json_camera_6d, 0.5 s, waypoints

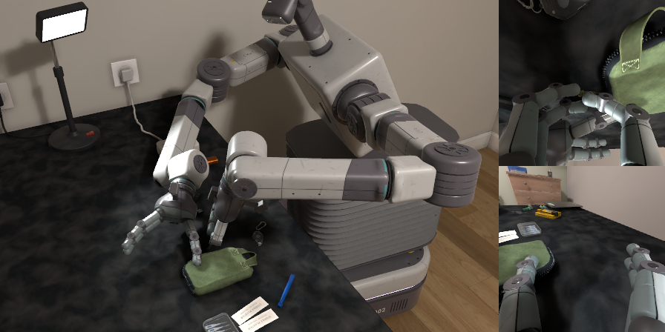R -181 180 1010, -16 75 -64, -98 -19 3, 126, tips 0 -75 145, 12 74 147, -12 74 147. L -78 154 1070, -31 74 59, -5 61 -79, 0, tips 0 9 129, 12 -11 132, -12 1 128. Camera 765, 0 -82 -57
{"right": {"position": [-0.181, 0.180, 1.010], "rotation": [0.101, -0.635, -0.766, -0.982, -0.189, 0.027], "gripper": 0.126, "thumb": [0.000, -0.075, 0.145], "index": [0.012, 0.074, 0.147], "middle": [-0.012, 0.074, 0.147]}, "left": {"position": [-0.078, 0.154, 1.070], "rotation": [0.948, 0.280, 0.150, -0.055, 0.609, -0.791], "gripper": 0.000, "thumb": [0.000, 0.009, 0.129], "index": [0.012, -0.011, 0.132], "middle": [-0.012, 0.001, 0.128]}}

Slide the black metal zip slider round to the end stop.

{"right": {"position": [-0.181, 0.186, 1.015], "rotation": [0.134, -0.625, -0.769, -0.977, -0.213, 0.004], "gripper": 0.126, "thumb": [0.000, -0.077, 0.145], "index": [0.012, 0.074, 0.147], "middle": [-0.012, 0.074, 0.147]}, "left": {"position": [-0.041, 0.148, 1.074], "rotation": [0.920, 0.284, 0.271, 0.052, 0.595, -0.802], "gripper": 0.000, "thumb": [0.000, 0.000, 0.123], "index": [0.012, 0.001, 0.126], "middle": [-0.012, 0.003, 0.126]}}
